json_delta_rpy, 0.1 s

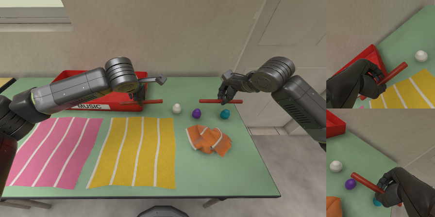R 546 -250 122, 0 11 -99, 100 -1 0, 13, tips 15 34 124, 21 61 125, 5 62 125, -12 61 122, -27 60 109. L 539 90 122, 0 0 -100, -100 -1 0, 13, tips 15 -34 124, 21 -62 125, 4 -62 124, -13 -60 122, -27 -60 110. Base. Head 0 40. Camera 142 -2 511, 68 0 -74, 0 -100 0

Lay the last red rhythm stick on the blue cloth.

{"right": {"grip": 0.01}, "left": {"grip": 0.00}, "base": {"forward": -3.9, "left": 20.2, "turn_left": 0.0}}
